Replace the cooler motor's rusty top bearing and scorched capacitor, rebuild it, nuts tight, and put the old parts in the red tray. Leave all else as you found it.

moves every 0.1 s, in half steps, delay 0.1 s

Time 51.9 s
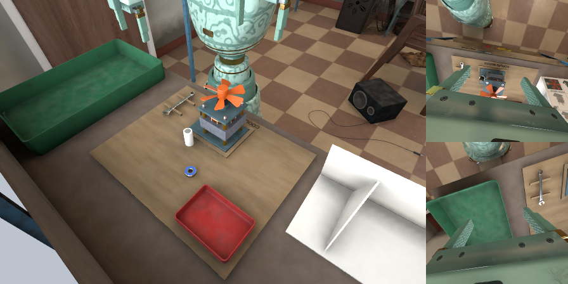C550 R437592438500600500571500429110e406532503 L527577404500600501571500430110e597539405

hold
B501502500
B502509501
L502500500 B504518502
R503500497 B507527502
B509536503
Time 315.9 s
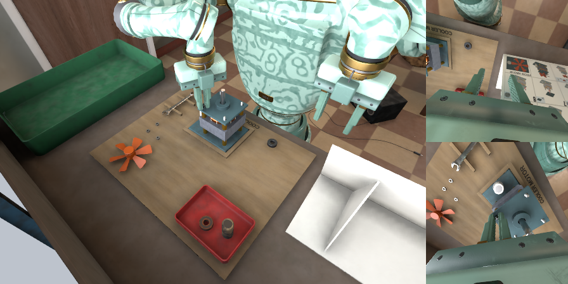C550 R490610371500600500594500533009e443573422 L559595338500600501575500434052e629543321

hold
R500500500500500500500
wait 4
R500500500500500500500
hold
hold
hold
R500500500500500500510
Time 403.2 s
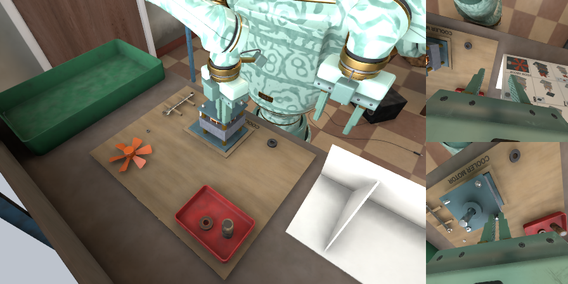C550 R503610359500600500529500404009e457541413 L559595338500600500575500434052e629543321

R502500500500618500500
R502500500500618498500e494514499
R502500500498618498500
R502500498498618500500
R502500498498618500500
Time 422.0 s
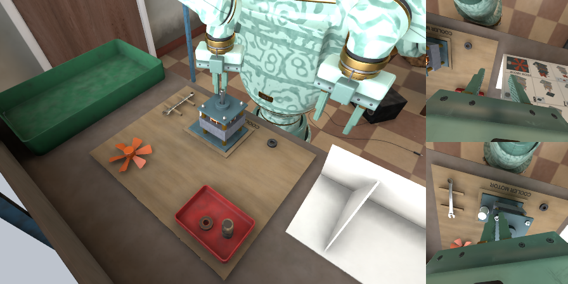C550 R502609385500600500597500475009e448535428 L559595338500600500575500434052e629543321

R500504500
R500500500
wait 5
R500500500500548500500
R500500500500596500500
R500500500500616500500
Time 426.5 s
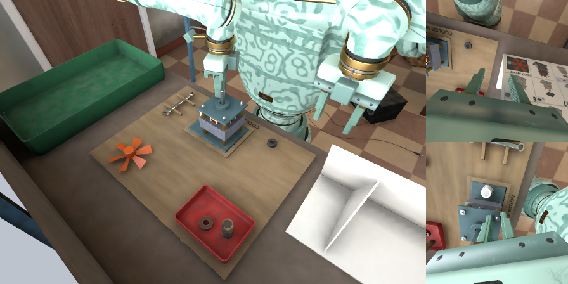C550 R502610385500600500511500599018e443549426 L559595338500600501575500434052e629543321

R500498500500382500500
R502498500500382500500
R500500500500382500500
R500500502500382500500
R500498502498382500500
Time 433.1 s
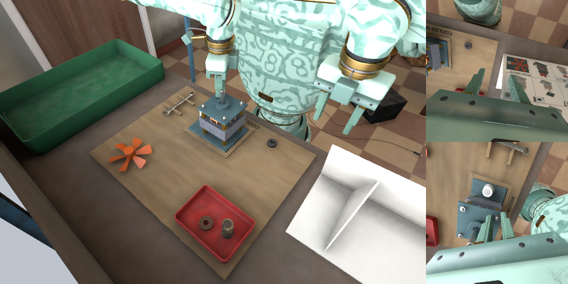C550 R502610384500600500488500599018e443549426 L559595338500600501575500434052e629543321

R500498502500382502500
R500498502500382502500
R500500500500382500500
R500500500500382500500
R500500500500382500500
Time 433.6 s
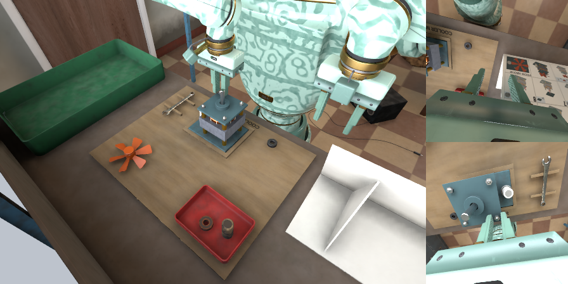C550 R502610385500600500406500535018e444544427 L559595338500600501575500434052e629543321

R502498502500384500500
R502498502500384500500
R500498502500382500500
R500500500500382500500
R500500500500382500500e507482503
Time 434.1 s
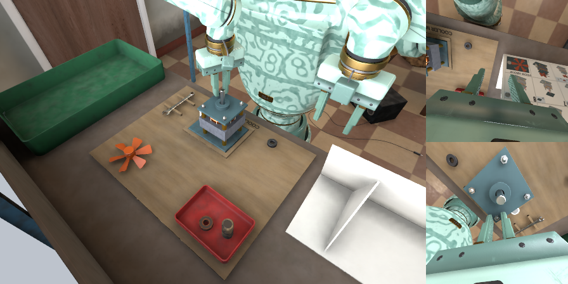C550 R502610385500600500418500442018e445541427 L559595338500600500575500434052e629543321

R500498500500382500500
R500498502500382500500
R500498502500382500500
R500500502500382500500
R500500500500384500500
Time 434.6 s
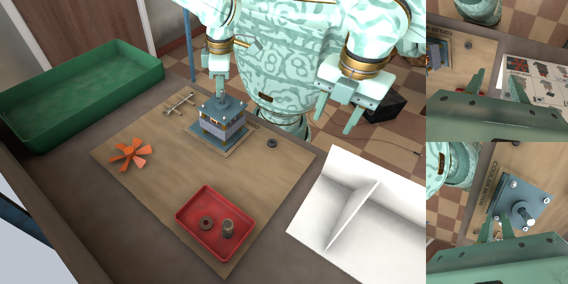C550 R502610385500600500514500401018e447537428 L559595338500600500575500434052e629543321

R500498500500382500500
R500498500500382500500
R500500502500382500500
R500500502500390500500
R500498502500432500500
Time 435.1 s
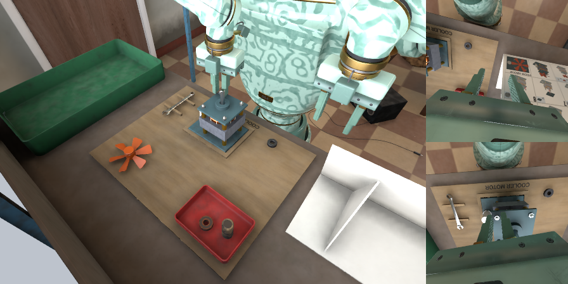C550 R502610385500600500594500465018e447536428 L559595338500600501575500434052e629543321

R500498500500476500500
hold
hold
R502500502500500500482
hold
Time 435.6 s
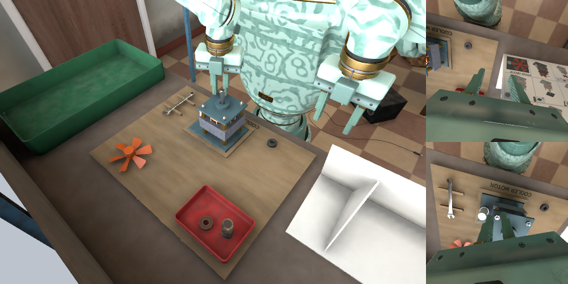C550 R502610385500600500597500475010e447536428 L559595338500600501575500434052e629543321

hold
hold
R500500502500508500500
R500500502500548500500
R500500502500592500500
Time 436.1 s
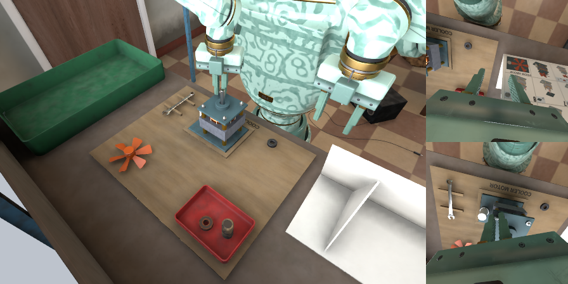C550 R502610385500600500592500461009e447536428 L559595338500600501575500434052e629543321

R500500502500614500500
R500500502500618500500e502502498
R500500500500618500500
R500500500500618500500
R502500500498618500500
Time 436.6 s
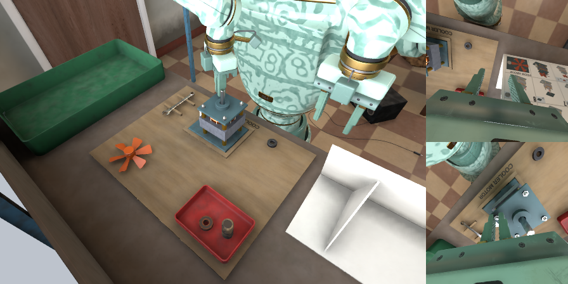C550 R502610385500600500499500400009e447537428 L559595338500600500575500434052e629543321

R502500500498616500500
R502500500498616498500
R502500500498618498500
R502500500500618498500
R502500500500618500500
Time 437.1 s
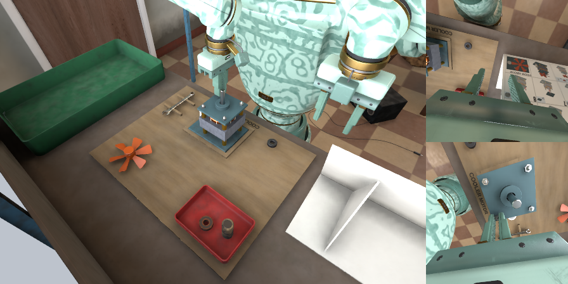C550 R502610385500600500416500445009e446540427 L559595338500600500575500434052e629543321

R500500498498618500500
R500500498498618500500
R500500498498618500500
R500500498498618500500
R500500498498618500500
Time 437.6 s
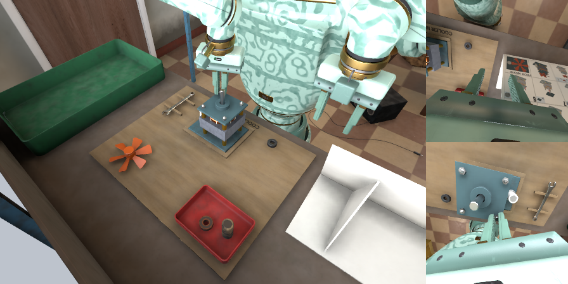C550 R502610385500600500418500558009e444544427 L559595338500600500575500434052e629543321

R500500498500618500500e496510499
R500500498500618498500
R498500498498618500500
R498500498498618500500
R498500500498618500500
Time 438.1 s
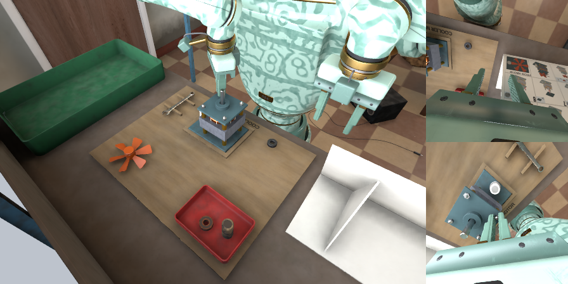C550 R502610385500600500503500600009e443548426 L559595338500600500575500434052e629543321

R498500500500618500500
R498500500500610500500
R498500500500568500500
R498500500500526500500
hold
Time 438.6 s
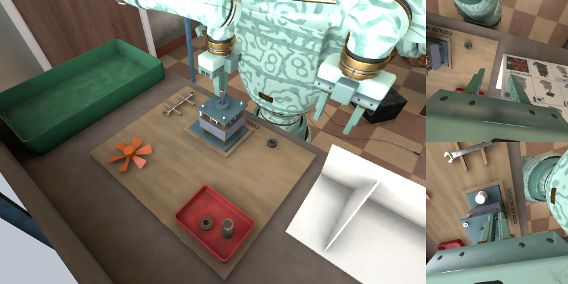C550 R502610385500600500570500571009e443553425 L559595338500600500575500434052e629543321

hold
R500500500500500500500
hold
hold
hold
R500500500500500500500
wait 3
R500500500500500500510
R500500500500500500509
hold
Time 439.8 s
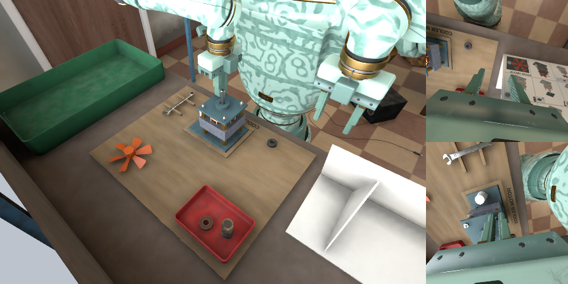C550 R502610384500600500571500571019e443553425 L559595338500600500575500434052e629543321

R500498502498468500500
R500498502498420500500
R500500502500390502500
R500500500500382502500
R500498500500382500500
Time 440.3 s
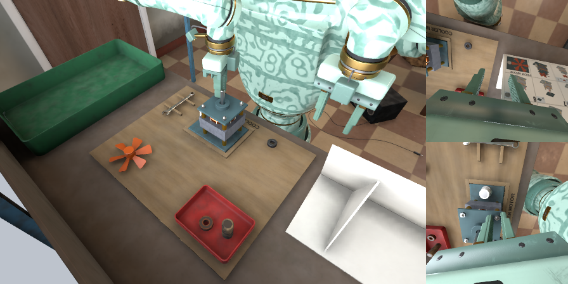C550 R502610385500600500519500598018e443549426 L559595338500600500575500434052e629543321

R500498500500382500500
R500500502500382500500
R500500502500382500500
R500498502500382502500
R500498500500384502500
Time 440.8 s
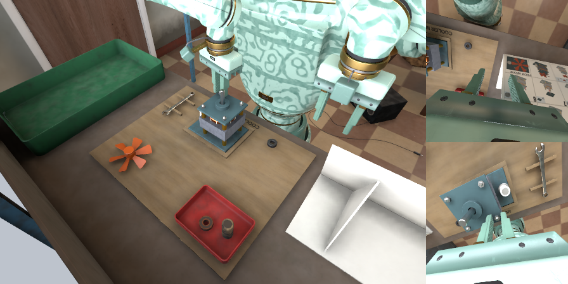C550 R502610385500600500422500562018e444544427 L559595338500600501575500434052e629543321

R502498500500382500500
R500500500500382500500
R500500502500382500500
R500498502500382500500
R500498500500384500500
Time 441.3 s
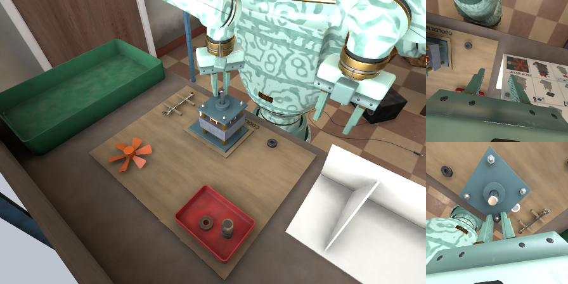C550 R502610385500600500414500449018e445541427 L559595338500600501575500434052e629543321

R500500500500382500500
R500500502500382500500
R500498502500382502500
R500498500500382502500
R500500500500382500500
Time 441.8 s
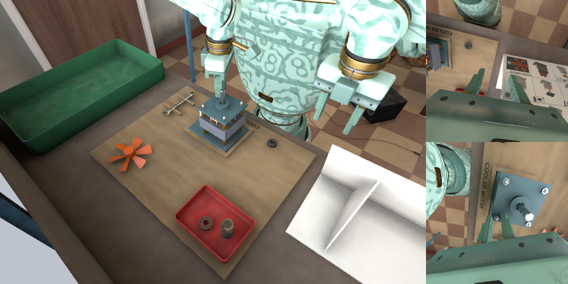C550 R502610385499600500494500400018e447538427 L559595338500600500575500434052e629543321

R500500500500382500500
R500498502500384500500
R500498502500384502500
R500500502500382502500
R502500500502412500500
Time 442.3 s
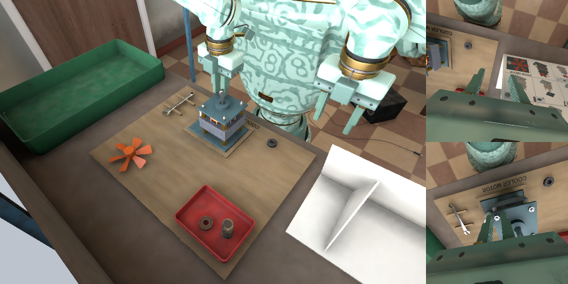C550 R502610385500600499586500448018e447536428 L559595338500600500575500434052e629543321

R502498500502460500500
R500498500500490500500
hold
R500500502500500500482
hold
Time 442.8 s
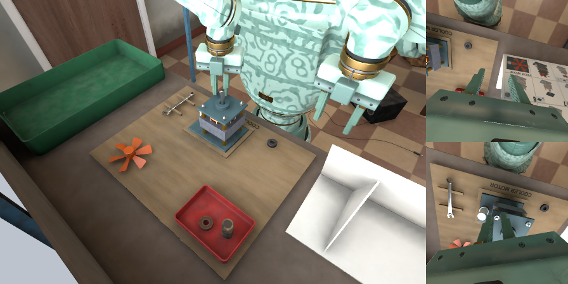C550 R502610384500600500597500476009e447536428 L559595338500600500575500434052e629543321

R500500502500502500500
R500500502500532500500
R500500502500578500500e500500500
R500500502500608500500
R500500502500616500500
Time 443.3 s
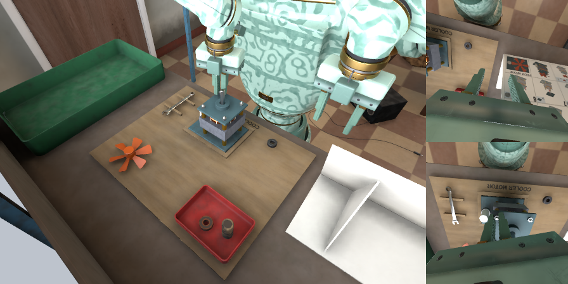C550 R502610385500600500581500442009e447536428 L559595338500600501575500434052e629543321

R502500502500616500500
R502500500500618498500
R502500500498618498500
R502500500498618500500
R502500500498618500500
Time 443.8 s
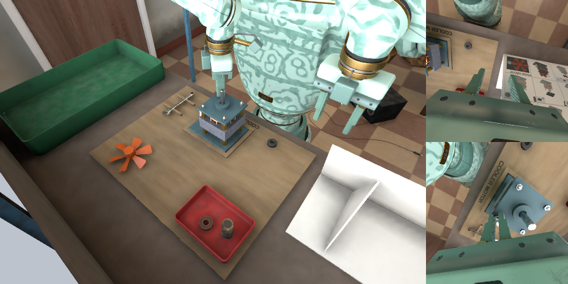C550 R502610385500600500475500403009e446538427 L559595338500600500575500434052e629543321

R502500500500616498500
R502500500498616498500
R502500498498618498500
R502500498498618500500e498508498
R502500498500618500500
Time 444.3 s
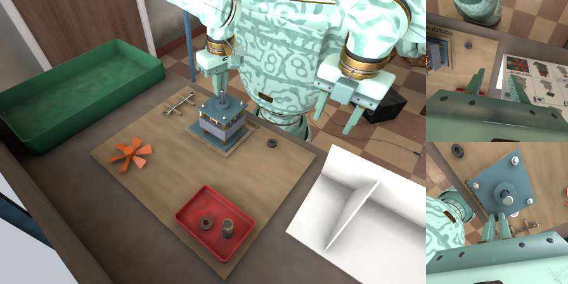C550 R502610385500600500406500466009e445541427 L559595338500600500575500434052e629543321

R500500498498618498500
R500500498498618498500
R500500498498618500500
R500500498500618500500
R500500498500618500500
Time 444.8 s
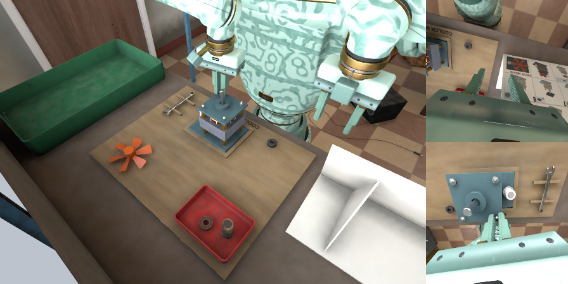C550 R502610385500600500427500568009e444546426 L559595338500600500575500434052e629543321

R500500498498618500500
R498500498498618500500
R498500498498618498500e496512501
R498500500500618498500
R498500500500618500500
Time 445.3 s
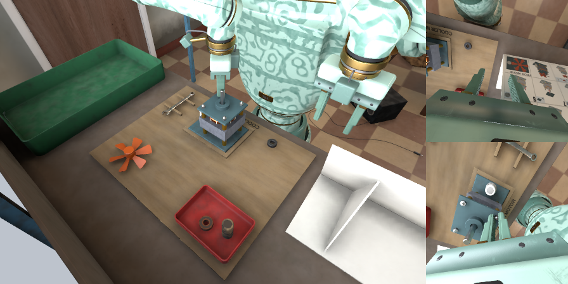C550 R502610385500600500537500593009e443550426 L559595338500600500575500434052e629543321

R498500500500588500500
R498500500500540500500
hold
hold
R498500500500500500510
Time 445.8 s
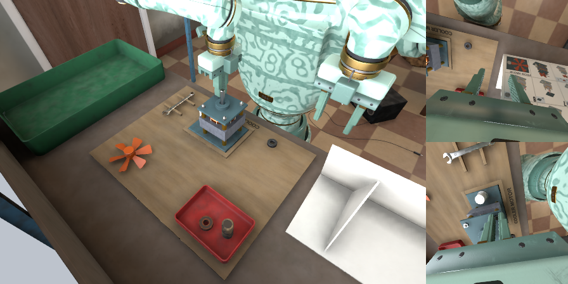C550 R502610385500600500570500571009e443552425 L559595338500600500575500434052e629543321

R498500500500500500509
hold
hold
R502500502500488500500
R502500502500446502500
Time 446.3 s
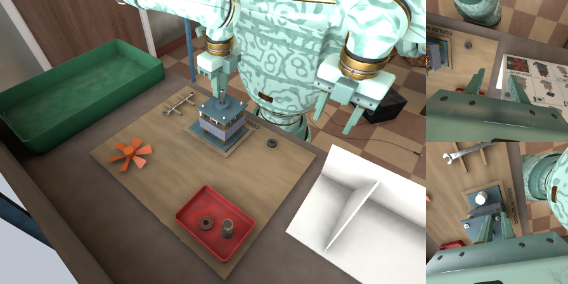C550 R502610384500600500570500572018e442552426 L559595338500600501575500434052e629543321

R500498502500404502500
R500498500500386500500
R500500500500382500500
R500498500500382500500
R500498502500382500500
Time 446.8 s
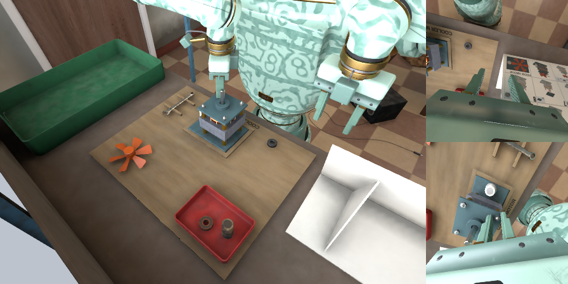C550 R502611384500600500486500599018e444547426 L559595338500600500575500434052e629543321

R500498502500382500500
R500500502500382500500
R500500500500382500500
R502498500500382500500
R500498500498384502500
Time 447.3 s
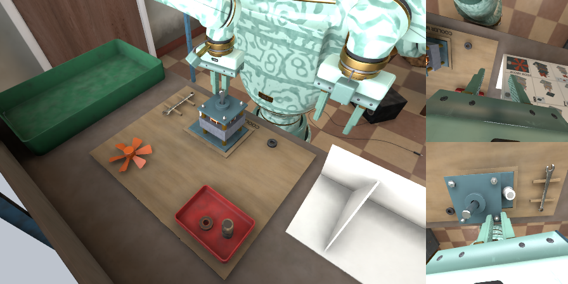C550 R502610384500600500406500533018e445543427 L559595338500600501575500434052e629543321

R500500502498384500500
R500500502500382500500
R500498500500382502500
R500498500500382502500
R502500502502382500500
